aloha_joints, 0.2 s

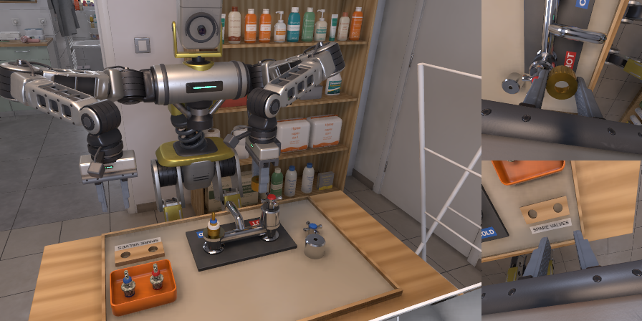R joints 117 61 -117 105 -78 84 -138, 427 -301 995, 0 0 -100, -1 -100 0, 36. L joints 113 17 -112 88 -67 77 151, 456 45 1003, -1 1 -100, -100 7 1, 40. Torso joints 414. Base. Camera 1138 -274 1437, -84 33 -44, 35 94 2
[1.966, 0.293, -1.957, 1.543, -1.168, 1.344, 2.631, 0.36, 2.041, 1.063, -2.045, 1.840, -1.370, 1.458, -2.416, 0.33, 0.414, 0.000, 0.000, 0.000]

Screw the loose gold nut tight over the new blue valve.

[1.926, 0.137, -1.932, 1.378, -1.157, 1.355, 2.626, 0.00, 2.040, 1.063, -2.045, 1.838, -1.369, 1.457, -2.418, 0.33, 0.414, 0.000, 0.000, 0.000]
